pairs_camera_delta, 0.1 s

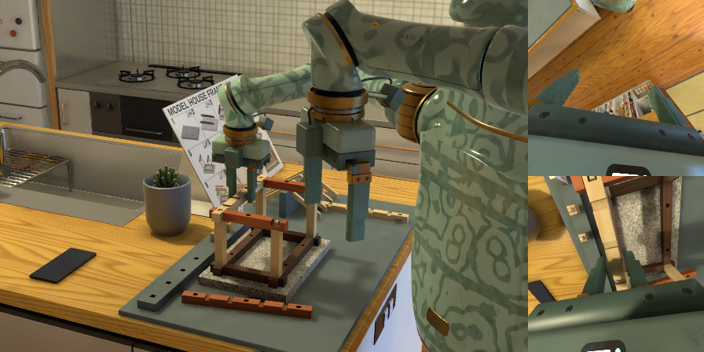R -45 38 1541, 1 92 40, 92 15 -37, 32. L 84 43 908, -1 94 34, 35 33 -88, 110. Base. Camera 732, 1 -94 -34

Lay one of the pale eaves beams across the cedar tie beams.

R: position x=+0 y=-3 z=+0 rotation rx=+0.1 ry=+0.0 rz=+0.0 | L: position x=+0 y=+0 z=+0 | base forward=+0 left=+0 turn_left=+0.0
